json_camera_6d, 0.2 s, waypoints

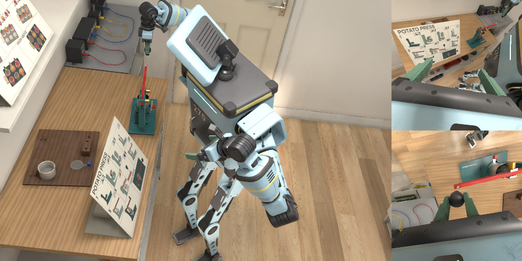R -241 -405 2140, -10 72 69, 0 69 -72, 32. L 18 58 1509, -61 2 79, 68 -50 53, 110. Base. Camera 1533, 10 -71 -70
{"right": {"position": [-0.241, -0.405, 2.140], "rotation": [0.995, 0.075, 0.067, -0.004, 0.693, -0.721], "gripper": 0.032}, "left": {"position": [0.018, 0.058, 1.509], "rotation": [-0.406, -0.866, -0.292, 0.682, -0.500, 0.534], "gripper": 0.110}, "base": [0.000, 0.000, 0.000]}

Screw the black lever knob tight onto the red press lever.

{"right": {"position": [-0.246, -0.385, 2.157], "rotation": [0.995, 0.070, 0.071, 0.002, 0.702, -0.712], "gripper": 0.000}, "left": {"position": [0.018, 0.057, 1.509], "rotation": [-0.405, -0.866, -0.292, 0.682, -0.499, 0.535], "gripper": 0.110}, "base": [0.000, 0.000, 0.000]}
